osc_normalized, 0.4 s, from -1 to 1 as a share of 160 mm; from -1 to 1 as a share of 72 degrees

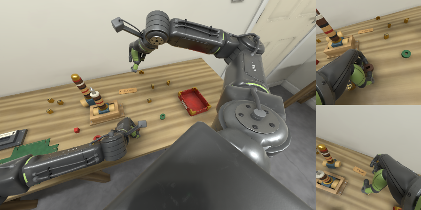R 483 -255 235, 16 35 -92, 91 -42 -1, 29, tips 16 17 107, 16 78 108, 6 43 74, -10 40 66, -21 39 60. L 329 -135 18, -8 -38 -92, -98 20 0, 13, tips 17 -27 107, 17 -65 108, 6 -44 67, -10 -40 59, -21 -40 54. Base. Head -41 53. Camera 78 -51 547, 45 -39 -80, -66 -75 0

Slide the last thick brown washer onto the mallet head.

[0.000, 0.000, 0.000, 0.000, 0.000, 0.000, 0.40, 0.000, 0.000, 0.000, 0.000, 0.000, 0.000, 0.000, 0.000, 0.000, 0.000, 0.000, 0.000, 0.000, 0.000, 0.000, 0.080, 0.034, 0.462, 0.000, 0.001, -0.037, 1.00, 0.000, 0.000, 0.000, 0.000, 0.000, 0.000, 0.000, -0.007, -0.014, -0.006, -0.006, -0.011, -0.001, -0.003, -0.007, 0.000, 0.000, 0.000, 0.000, 0.000]
